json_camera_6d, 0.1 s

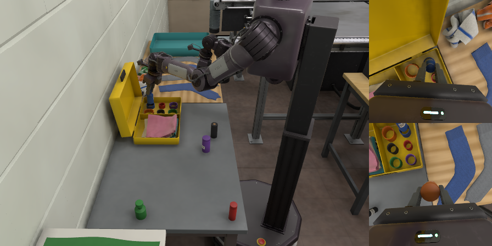R 69 -254 1618, -29 75 59, 12 -58 80, 43. L -189 -172 1600, -26 68 68, 50 -51 70, 21. Base. Camera 905, -2 -81 -59
{"right": {"position": [0.069, -0.254, 1.618], "rotation": [-0.948, -0.307, -0.078, 0.123, -0.583, 0.803], "gripper": 0.043}, "left": {"position": [-0.189, -0.172, 1.600], "rotation": [-0.830, -0.518, 0.207, 0.496, -0.514, 0.700], "gripper": 0.021}, "base": [0.000, 0.000, 0.000]}

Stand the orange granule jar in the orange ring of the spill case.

{"right": {"position": [0.069, -0.254, 1.618], "rotation": [-0.948, -0.307, -0.078, 0.123, -0.583, 0.803], "gripper": 0.034}, "left": {"position": [-0.191, -0.170, 1.600], "rotation": [-0.829, -0.519, 0.207, 0.496, -0.514, 0.700], "gripper": 0.012}, "base": [0.000, 0.000, -0.001]}
